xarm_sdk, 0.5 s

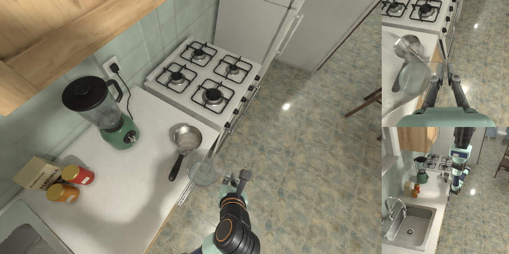R 414 3 1124, 63 31 -71, 40 -92 -5, 9. Base. Camera 248 41 1701, 35 30 -89, 65 -76 0
arm.set_servo_cartesian([413.9, 2.8, 1124.1, -176.0, -44.6, 20.7])
arm.set_gripper_position(76)
base.move(0.0, 0.0, 0.0)

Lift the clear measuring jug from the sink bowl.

arm.set_servo_cartesian([413.1, 3.6, 1124.6, -175.3, -44.5, 20.1])
arm.set_gripper_position(0)
base.move(19.3, -9.7, -2.9)
